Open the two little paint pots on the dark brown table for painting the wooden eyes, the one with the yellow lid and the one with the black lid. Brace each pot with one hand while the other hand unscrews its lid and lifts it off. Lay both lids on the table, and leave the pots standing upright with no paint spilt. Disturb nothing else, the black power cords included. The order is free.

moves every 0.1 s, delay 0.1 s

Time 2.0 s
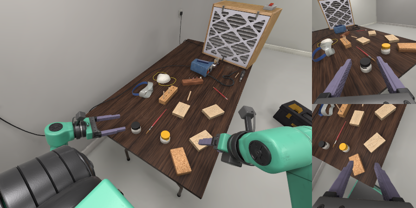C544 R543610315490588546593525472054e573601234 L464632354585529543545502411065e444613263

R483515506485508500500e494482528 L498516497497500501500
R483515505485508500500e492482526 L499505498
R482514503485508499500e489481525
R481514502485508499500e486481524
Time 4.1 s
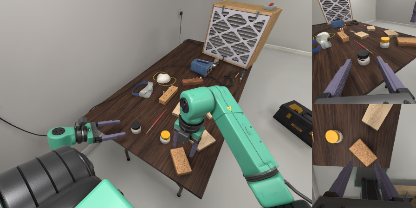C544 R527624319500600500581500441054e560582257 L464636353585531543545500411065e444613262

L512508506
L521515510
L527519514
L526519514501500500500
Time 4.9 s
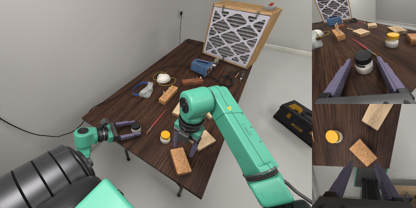C544 R526624319500600500581500441054e560582257 L480648362585531543545500410065e451615269

hold
hold
hold
L500499499500500500460
L500499499500500500460
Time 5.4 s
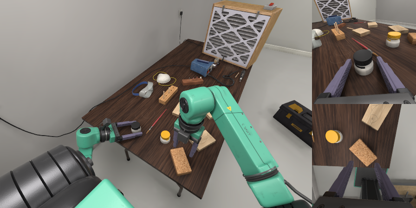C544 R526624319500600500581500441054e560582257 L480649362585531543545500411060e451615269

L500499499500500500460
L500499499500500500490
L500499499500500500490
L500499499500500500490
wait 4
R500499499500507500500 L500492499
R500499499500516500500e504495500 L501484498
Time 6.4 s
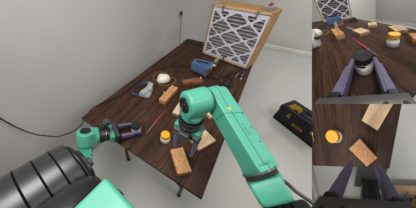C544 R526624319500600500580500440054e560582257 L480649362585531542545500410045e451615269

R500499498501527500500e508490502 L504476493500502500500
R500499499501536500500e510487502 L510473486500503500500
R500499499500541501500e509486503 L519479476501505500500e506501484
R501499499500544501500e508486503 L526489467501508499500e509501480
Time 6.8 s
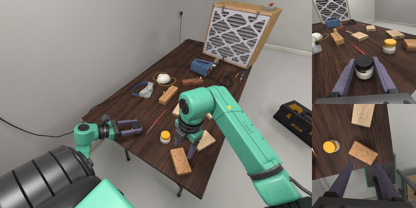C544 R526625319501600500546500411054e564577258 L484639358586532540542500409046e451616263

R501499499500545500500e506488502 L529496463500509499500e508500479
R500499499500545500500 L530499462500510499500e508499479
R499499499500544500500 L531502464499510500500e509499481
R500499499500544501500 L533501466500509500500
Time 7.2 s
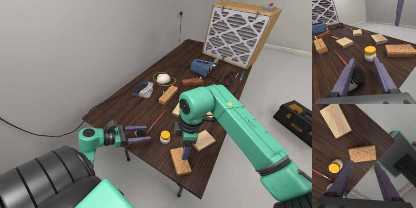C544 R526624319500600500480500402054e565575259 L496638343591531529530500405047e455615254

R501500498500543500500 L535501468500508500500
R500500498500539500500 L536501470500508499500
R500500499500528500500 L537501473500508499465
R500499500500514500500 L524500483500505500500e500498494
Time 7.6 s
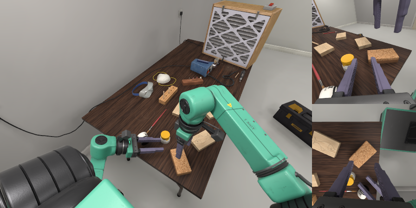C544 R526625319500600500428500430054e564577258 L512639330593531518519500402035e460614247

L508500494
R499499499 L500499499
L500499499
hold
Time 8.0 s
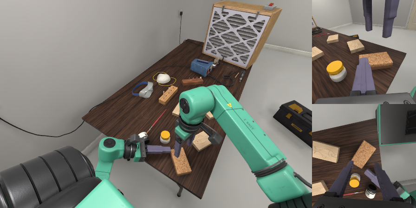C544 R526625319500600500423500436054e564577258 L516639327594531515516500401000e459614246

L500499499500500501540
L498498500501502503540
L495497502501504506540
L493496504501507511540
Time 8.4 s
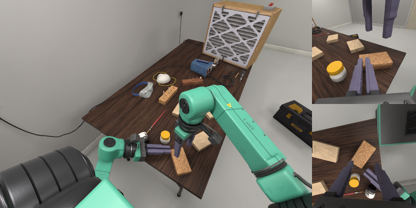C544 R526625319500600500423500436054e563577258 L515638327593534513514501401037e456614248

L491496504502509514500
L490496505503510515500
L490496505503511515500
L489495505504511515500
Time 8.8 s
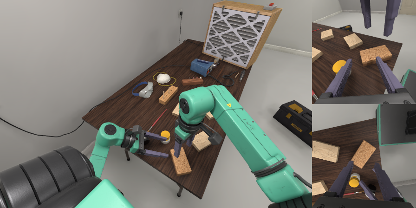C544 R526625319500600500423500436054e564577258 L511637330585552502499506400062e448614259

L489495505505511514500
L490496504505511514500e489496528
L490497505505511514500
L489497505505511514500
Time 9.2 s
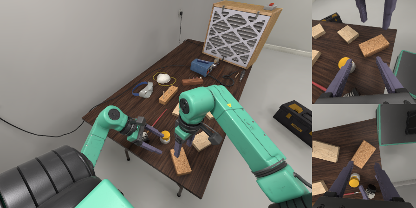C544 R526625319500600500423500436054e564577258 L507636332571570494481511402062e442612271

L489498505506511514500
L489498506507511514500
L489498506507511513500e483484526
L490497506508511513500e483483524
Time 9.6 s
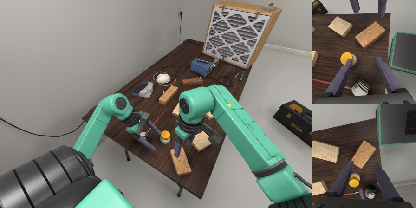C544 R526625319500600500423500436054e564577258 L502635335553584490462513408062e436607282

L490498506508511513500e485481523
L490499506508510513500e486480522
L490499506508510512500e490482519
L491499506509510512500e494486516
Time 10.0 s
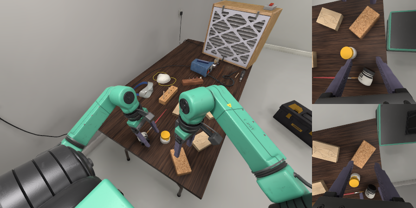C544 R526625319500600500423500436054e564577258 L497635338534594494445514418062e430599292

L491499506510510512500e496488514
L491499506510510513500e497489512
L491500507510509513500
L491500507511509512500
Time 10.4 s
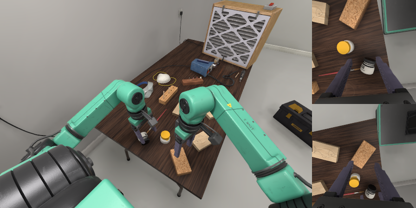C544 R526625319500600500423500436054e564577258 L493635341515599504431514429062e429594297

L491500507511509512500
L492500507511509512500
L493500507511508512500e497486512
L493500506512507512500e497483513
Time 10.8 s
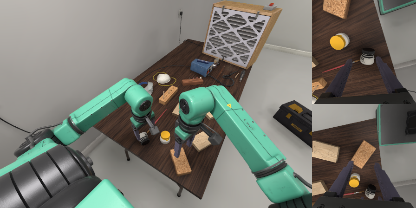C544 R526625319500600500423500436054e564577258 L490636345499598520420510442062e427588302

L493500506511506511500e498486510
L495499505508505508500e501493506
L496499502506504506500
L498499500
